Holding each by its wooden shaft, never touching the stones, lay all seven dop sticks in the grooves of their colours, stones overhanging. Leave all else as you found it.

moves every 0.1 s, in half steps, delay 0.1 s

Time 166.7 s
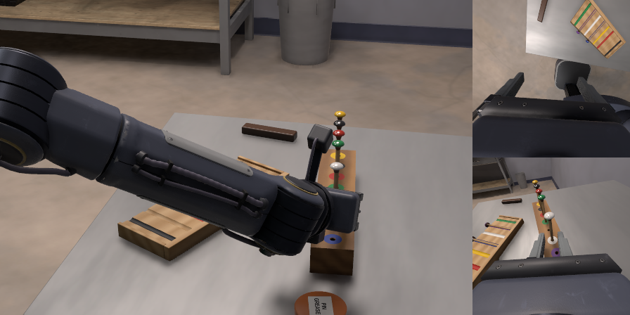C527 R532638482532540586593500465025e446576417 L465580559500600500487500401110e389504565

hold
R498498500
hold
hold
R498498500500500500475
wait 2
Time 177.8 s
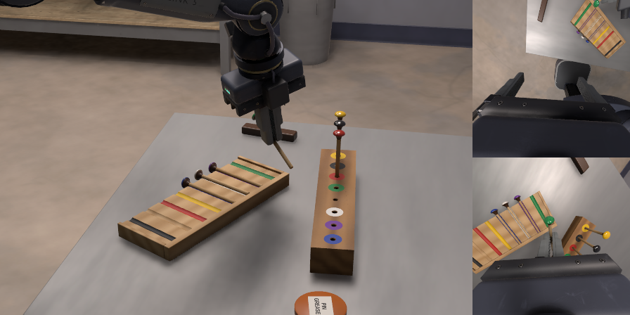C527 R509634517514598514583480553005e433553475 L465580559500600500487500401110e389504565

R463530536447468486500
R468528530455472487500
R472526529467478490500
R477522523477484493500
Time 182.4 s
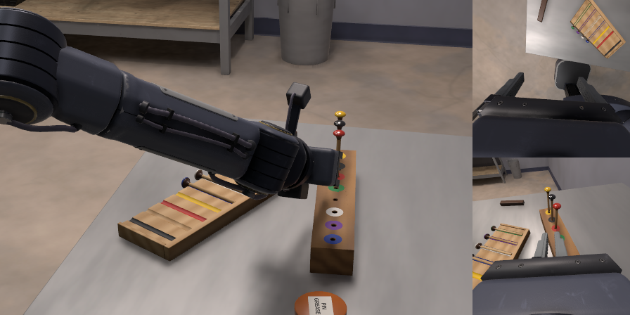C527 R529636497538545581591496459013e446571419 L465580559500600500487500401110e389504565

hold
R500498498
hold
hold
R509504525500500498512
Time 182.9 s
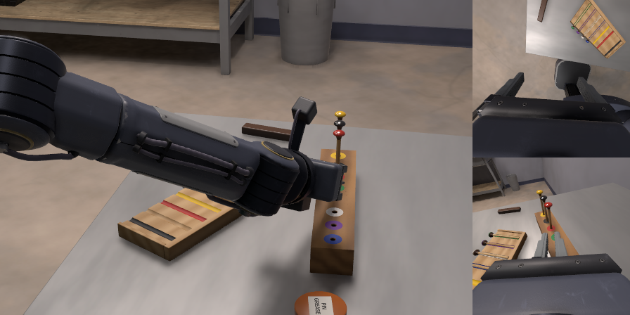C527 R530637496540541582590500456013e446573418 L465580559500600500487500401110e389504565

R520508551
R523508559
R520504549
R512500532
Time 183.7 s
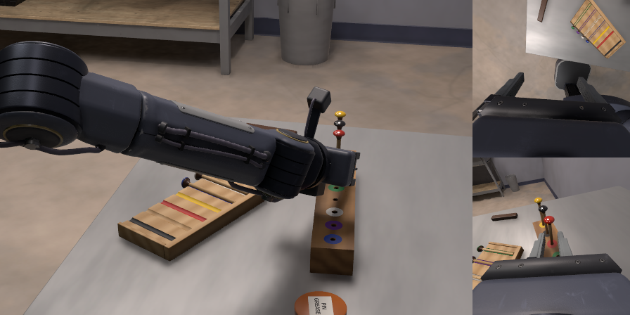C527 R536638509540541582590499456025e448579431 L465580559500600500487500401110e389504565

R498498500
R498498500500500500475
hold
hold
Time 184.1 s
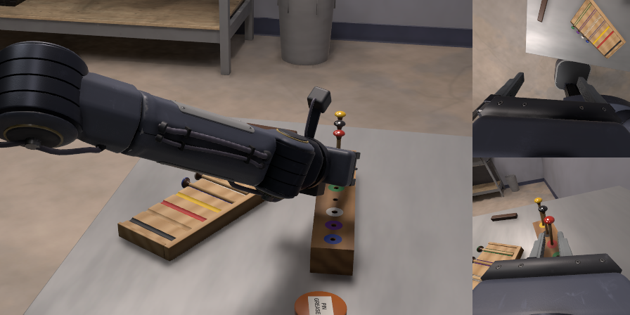C527 R536638509540541582590499456025e448579432 L465580559500600500487500401110e389504565

hold
hold
hold
R496496498
R496480498
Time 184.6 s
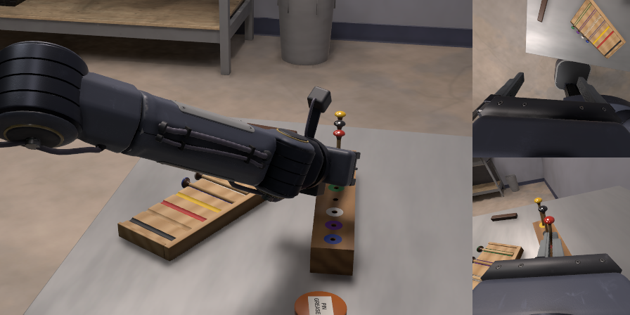C527 R536638509540541582590499456005e448579432 L465580559500600500487500401110e389504565

R498460498
R498444498
R496444500498500500500
R484454496490494499500
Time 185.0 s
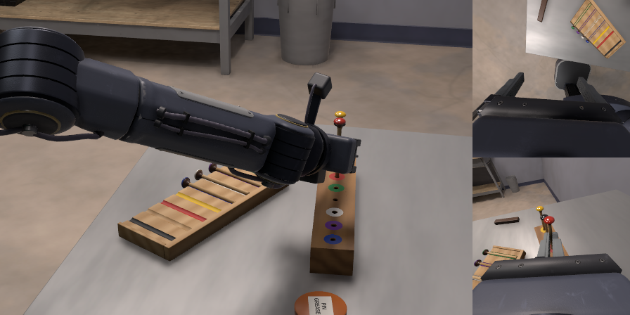C527 R536630509540541582590499456005e447571430 L465580559500600500487500401110e389504565

R471468492480486496500
R459478489469478492500
R449486488461472491500
R444498483455470491500
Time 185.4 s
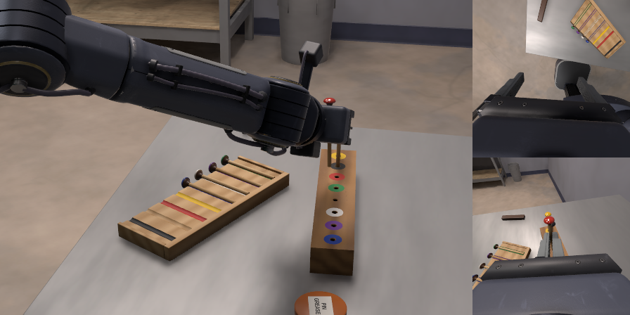C527 R529624508533553578594489468005e445558433 L465580559500600500487500401110e389504565

R438506480449468490500
R432510482447466490500
R427514483447464490500
R426520483447464490500
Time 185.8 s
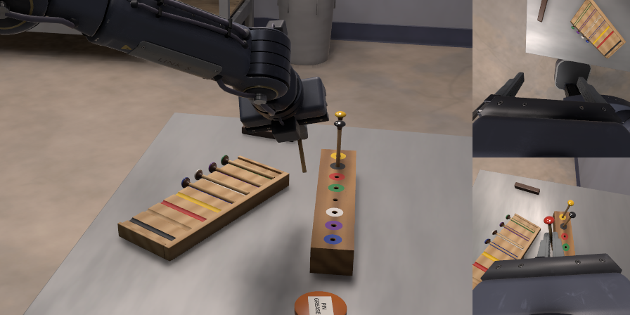C527 R517626504521576561597476497005e439544441 L465580559500600500487500401110e389504565

R427522483449464490500
R426522483447464488500
R426524483447466488500
R425524485447466490500
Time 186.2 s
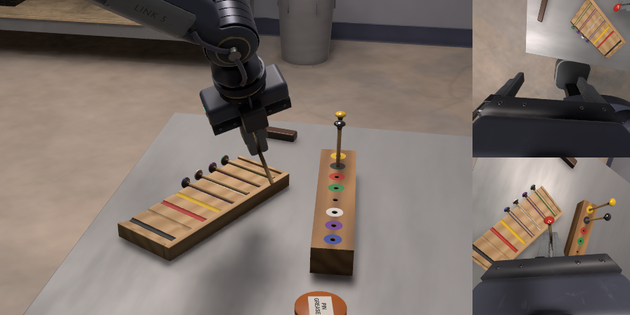C527 R502631501516593534591473531005e431534453 L465580559500600500487500401110e389504565

R427526485447466490500
R431526488447464490500
R431526490449464488500
R437526490453468490500
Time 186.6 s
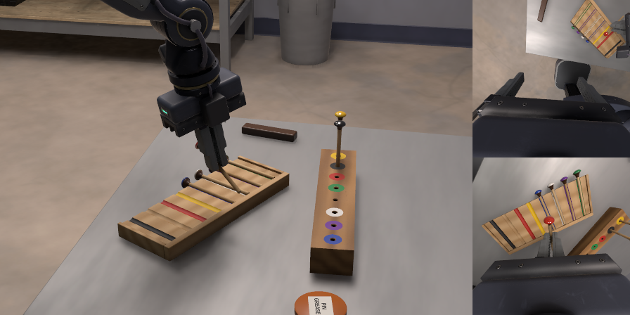C527 R488636498519598502578484561005e420529471 L465580559500600500487500401110e389504565

R443526489459474491500
R453524490469480492500
R463520493478486495500
R478512495488492499500
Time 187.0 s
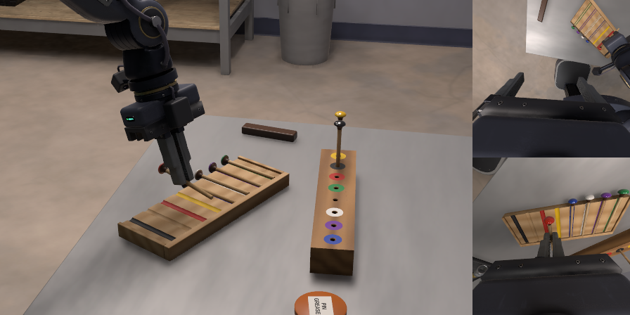C527 R477641497526594480565498576005e411531484 L465580559500600500487500401110e389504565

hold
hold
hold
R496514500
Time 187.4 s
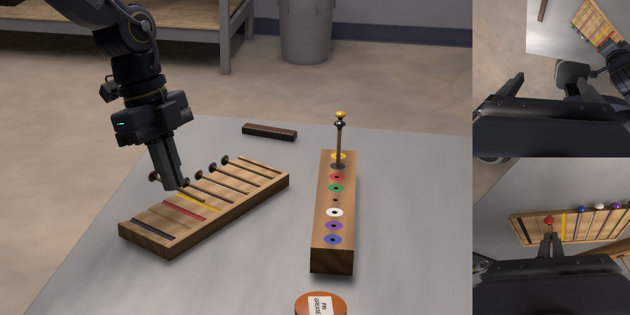C527 R475642496527594477563501577005e410531485 L465580559500600500487500401110e389504565

R494528499500500498500
R494532497
R498524498
R503516494
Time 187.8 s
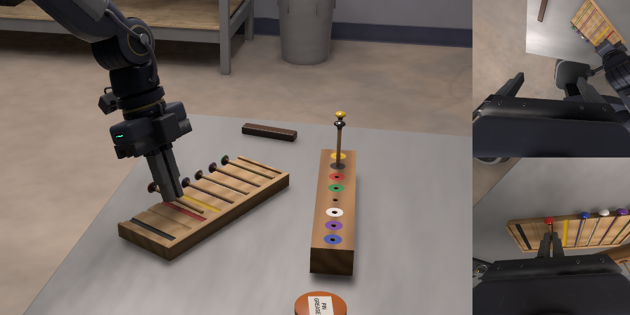C527 R475648496528593477563500577005e411535488 L465580559500600500487500401110e389504565

R507508493
hold
R500500496
hold
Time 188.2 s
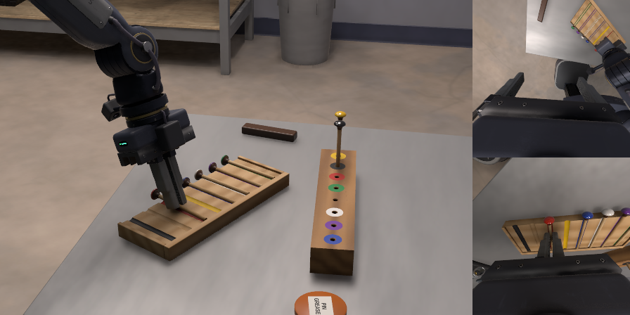C527 R476650495528593477563500577005e412536487 L465580559500600500487500401110e389504565

hold
R498500498500500500510
R498500498500500500508
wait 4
R498492498
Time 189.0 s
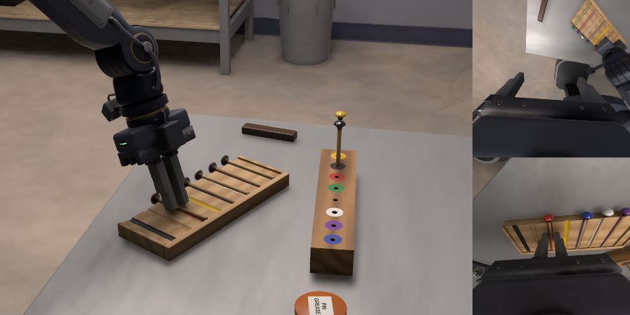C527 R476650495528593478563500577013e413536487 L465580559500600500487500401110e389504565

R498476498
R504466498506502501500
R516466502516508502500
R530472502526518505500
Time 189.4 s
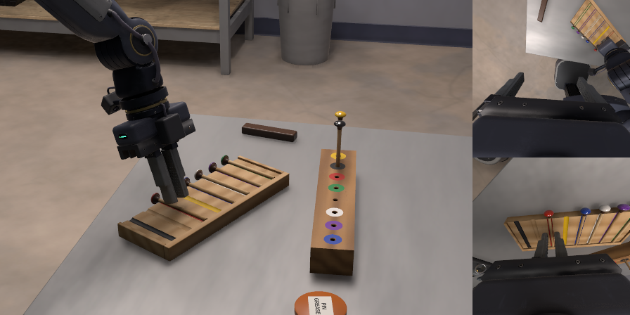C527 R477645495527594480564498577013e413532483 L465580559500600500487500401110e389504565

R540478503535524508500
R546480504543530511500
R552482506549532512500
R558484507553534510500
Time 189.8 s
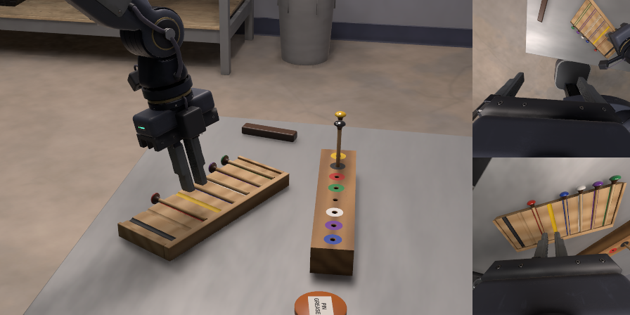C527 R485641496519598501578485561013e424531467 L465580559500600500487500401110e389504565

R562488507553536510500
R561488509553534510500
R563490512553534512500
R563490510555534513500
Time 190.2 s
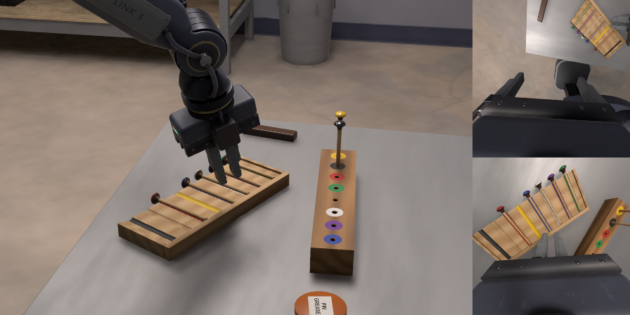C527 R498638498516593533591473532013e434538448 L465580559500600500487500401110e389504565

R563492512555536513500
R563492512553536510500
R561492513551534510500
R559494513553534510500
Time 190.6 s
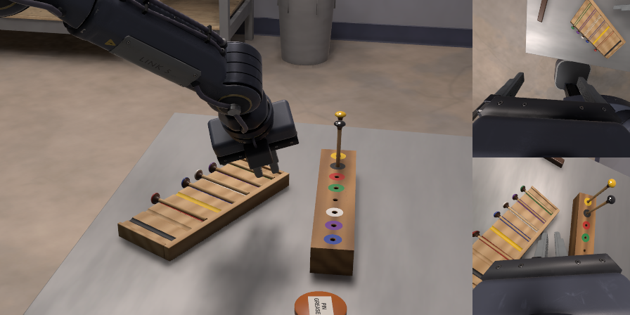C527 R512637501520577560597476498013e442550434 L465580559500600500487500401110e389504565

R557496515555536511500
R553498514551534510500
R549498512545530509500
R543500511537524509500
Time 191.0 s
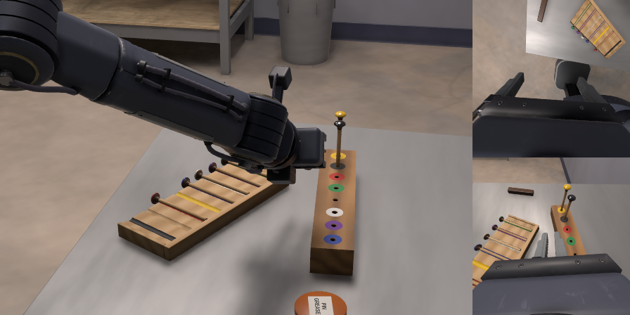C527 R524636504532553578594490468013e446567424 L465580559500600500487500401110e389504565

R533502508528518505500
R522504505516510502500
R508502501508506501500
hold
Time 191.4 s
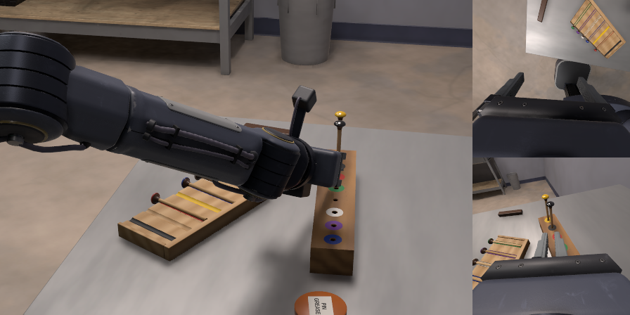C527 R531637505540541582590500457013e447575423 L465580559500600500487500401110e389504565

hold
R498498500
R504500515500500500512
R516504538
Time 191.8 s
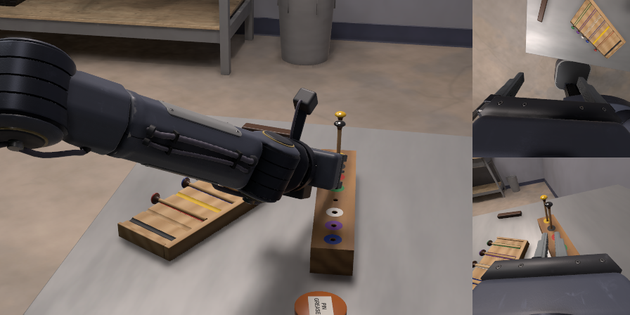C527 R531637505540540582590500456013e447576424 L465580559500600500487500401110e389504565

R522506553498498498500
R522504553
R516502538
R509500523
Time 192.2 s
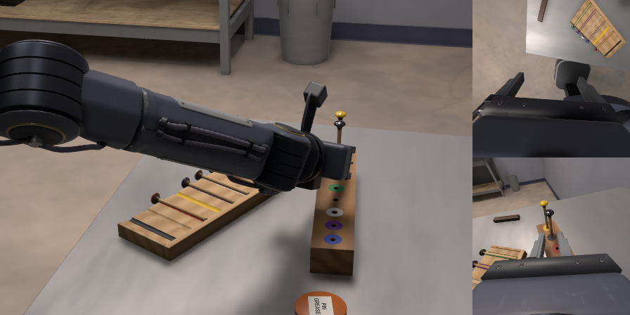C527 R536638515539541582590499457025e448581437 L465580559500600500487500401110e389504565

R503498510
hold
hold
hold
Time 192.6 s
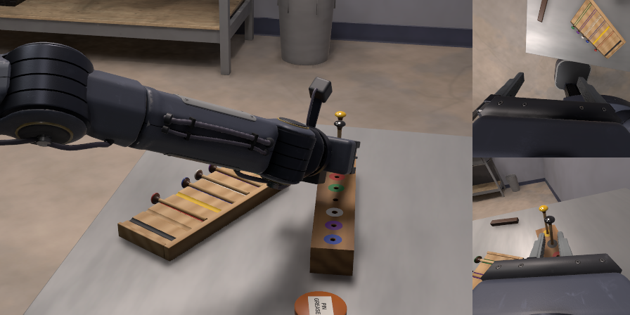C527 R537638518540541582590499457025e448582439 L465580559500600500487500401110e389504565

R498498500500500500475
hold
hold
hold
hold
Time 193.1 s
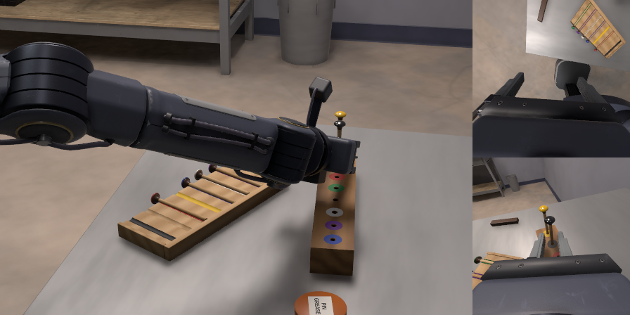C527 R537638518540541582590499457022e448582439 L465580559500600500487500401110e389504565

hold
hold
hold
R498494498
R498478498
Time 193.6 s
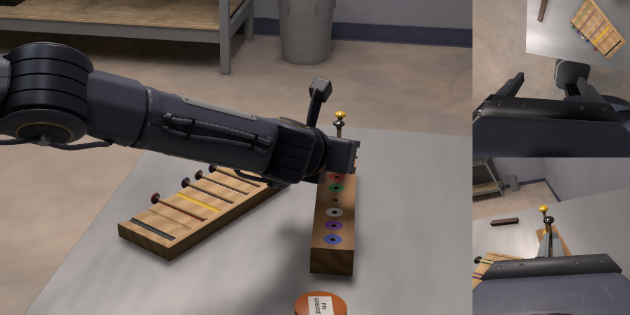C527 R537638518540541582590499457005e448582439 L465580559500600500487500401110e389504565

R496460498
R496446498
R494444497
R479454489490494499500
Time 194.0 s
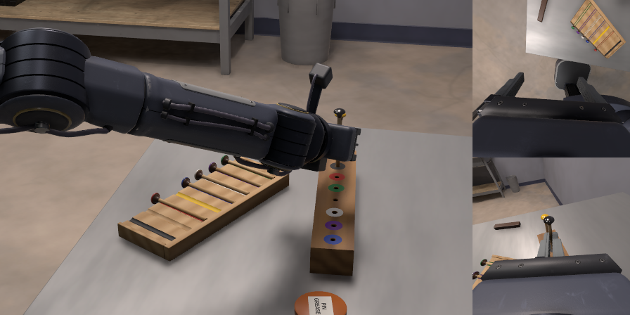C527 R537630518540541582590499457005e448574438 L465580559500600500487500401110e389504565

R460468481478484495500
R441482471465476492500
R430492465455470491500
R420500460447464490500e473414509
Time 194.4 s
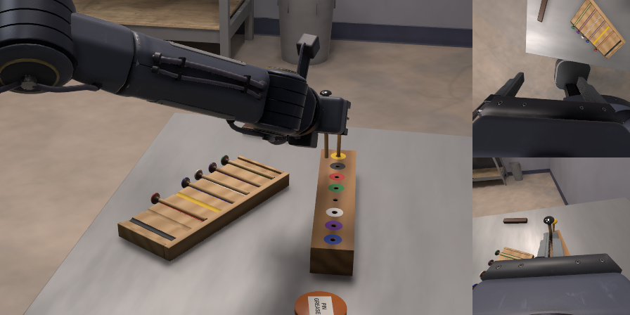C527 R528625513532554578594488469005e445558435 L465580559500600500487500401110e389504565

R415508455443462489500
R407516453439460487500
R403520452439458487500
R401522454439458487500
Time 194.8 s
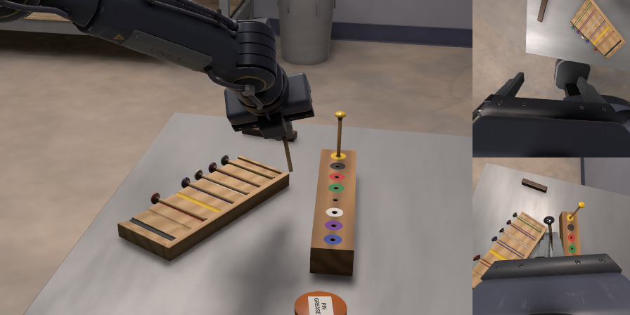C527 R510627505520579557596474503005e437540440 L465580559500600500487500401110e389504565

R401526452439460489500
R403528454439462489500
R405528456439460487500
R408528459439460487500
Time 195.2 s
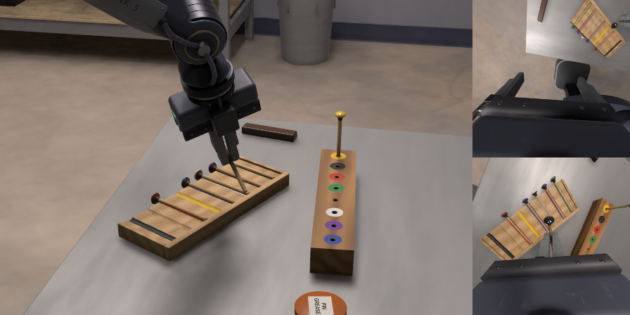C527 R490633496516596524588475541005e425527453 L465580559500600500487500401110e389504565

R410528459439460487500
R418528462445464487500
R425526467453468490500
R437524472463476493500
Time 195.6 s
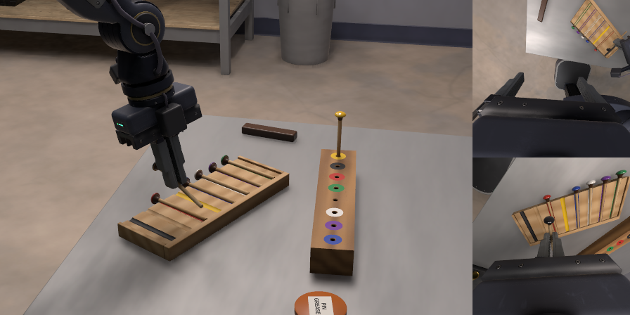C527 R473638488522597491571490570005e412523472 L465580559500600500487500401110e389504565

R450522478474484495500
R471514486486492496500
hold
hold
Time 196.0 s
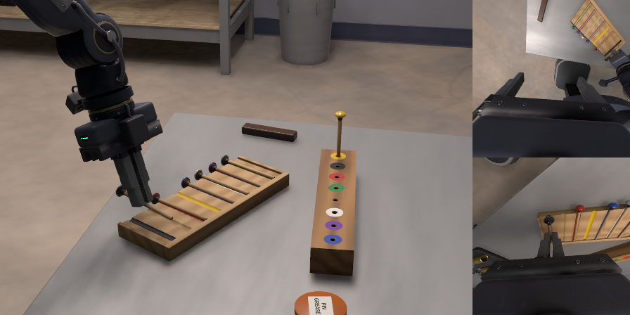C527 R465642484527594478564500577005e406524481 L465580559500600500487500401110e389504565

hold
R498514498
R498528498
R498532496500498498500
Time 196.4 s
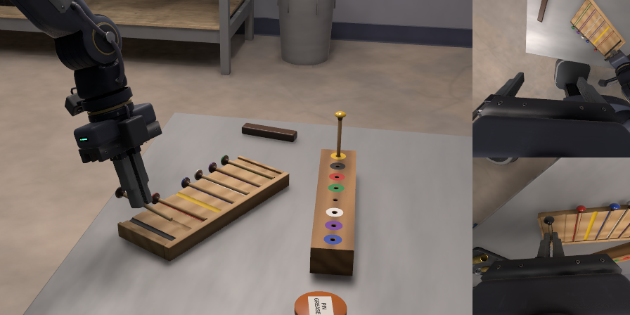C527 R465644484527594478564500577005e407526482 L465580559500600500487500401110e389504565

R498526496500498498500
R503516494
R507508493
R505504495
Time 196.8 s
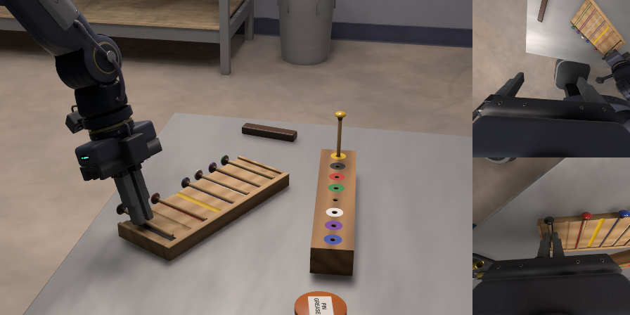C527 R466649483528593478563500578005e409529484 L465580559500600500487500401110e389504565

hold
R498500498
hold
R498500498500500500510
R498500498500500500508
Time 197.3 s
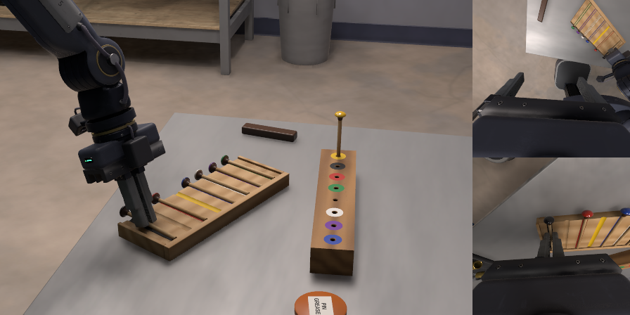C527 R466650483528593478563500578005e409529484 L465580559500600500487500401110e389504565

hold
hold
R498498498
R498484498
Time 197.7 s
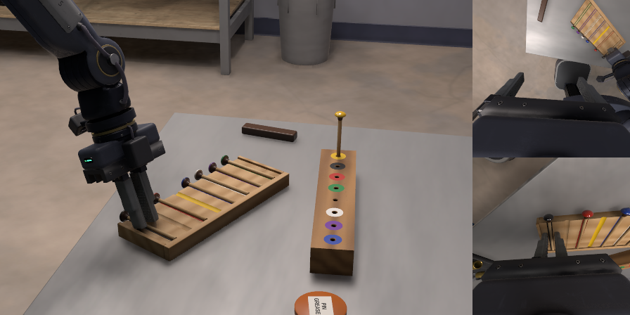C527 R466650483528593478563500578013e409529484 L465580559500600500487500401110e389504565

R500470500502502500500
R513464506510506501500
R527470511520512504500
R542476515531520508500
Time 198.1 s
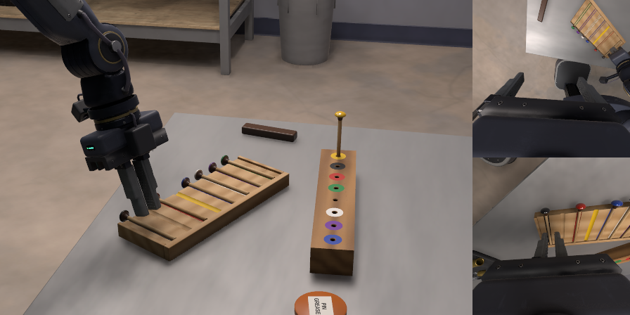C527 R469644484525595483566496575013e411525477 L465580559500600500487500401110e389504565

R552480520539528509500
R560482523547532512500
R565484528551534512500
R569486528553534510500
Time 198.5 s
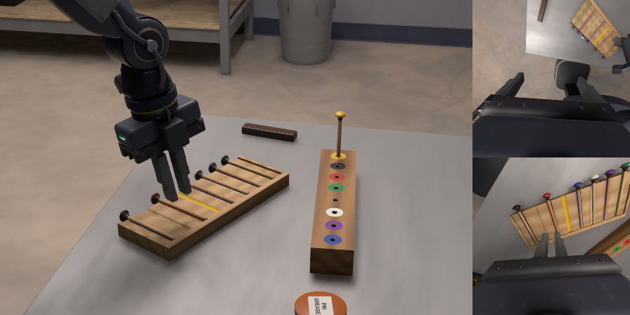C527 R481640489517598509582481555013e423526458 L465580559500600500487500401110e389504565

R573488533553536510500
R576490535555536511500
R578490536555536513500
R576492535553534512500
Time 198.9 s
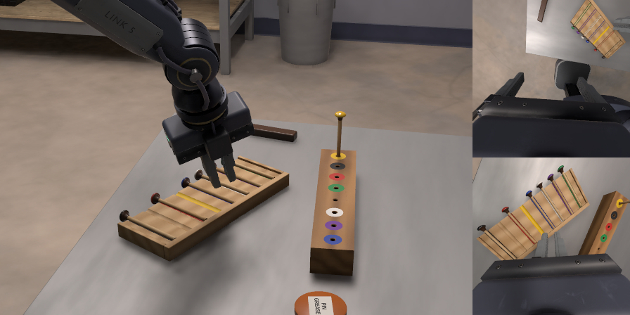C527 R497638496516590541594473523013e434536442 L465580559500600500487500401110e389504565

R576492537553534510500
R574494539553534510500
R572494539553536510500
R570496539553536510500
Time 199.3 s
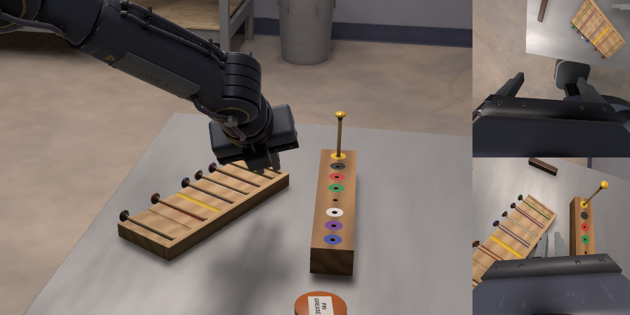C527 R513637504523571566597479490013e443552432 L465580559500600500487500401110e389504565

R566496536553536510500
R562498534549532510500e521598476
R555500531541528509500e516592488
R547504526531522508500e511578505
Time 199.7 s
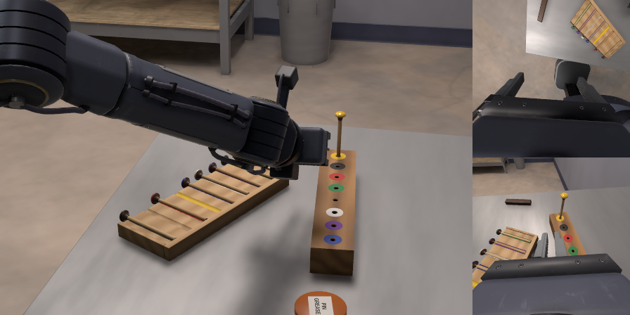C527 R527636511535549580593494463013e447571427 L465580559500600500487500401110e389504565

R534506520524516505500
R517504512
R503500504
hold
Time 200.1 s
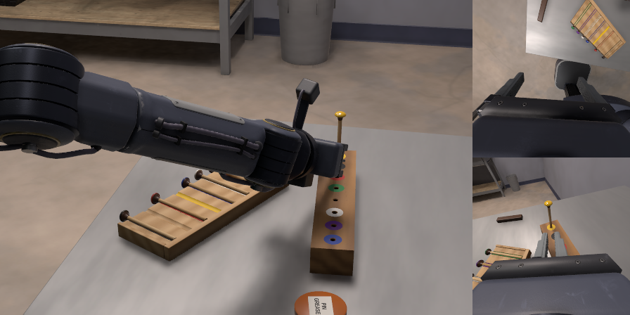C527 R532637513540541582590500456013e448578429 L465580559500600500487500401110e389504565

hold
hold
hold
R509502525502500500512
R520506549
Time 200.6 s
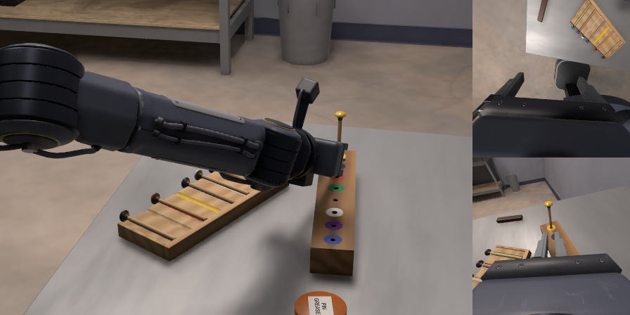C527 R533637515540541582590500456013e448579431 L465580559500600500487500401110e389504565

R523506559
R520502549
R512500532
R506498517
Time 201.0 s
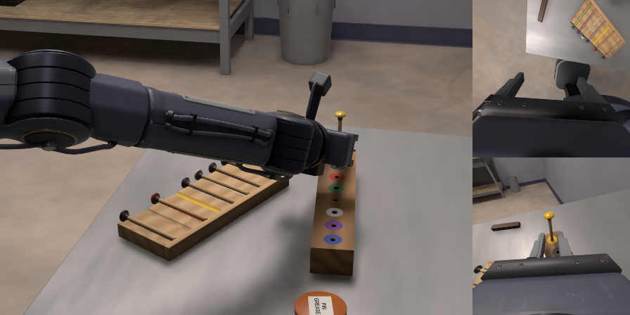C527 R537638525539541582590501457025e448586445 L465580559500600500487500401110e389504565

hold
hold
hold
R498496498500502498475
hold
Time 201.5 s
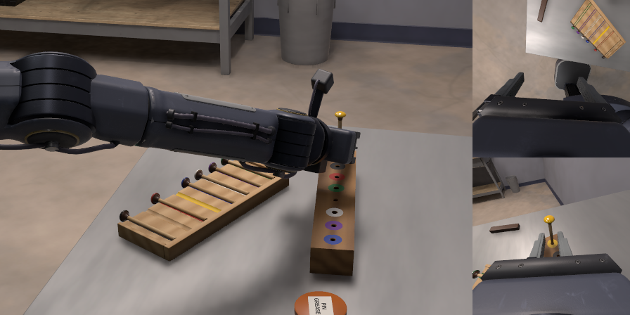C527 R538638526540541582590500456025e448587446 L465580559500600500487500401110e389504565

hold
hold
hold
hold
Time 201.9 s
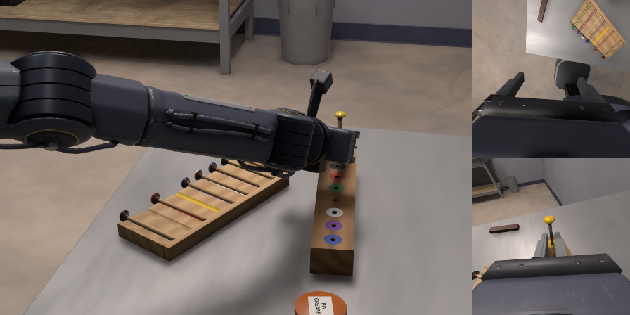C527 R538638526541540582590500456005e448586446 L465580559500600500487500401110e389504565

R496494498
R498478498
R498460498
R496448500
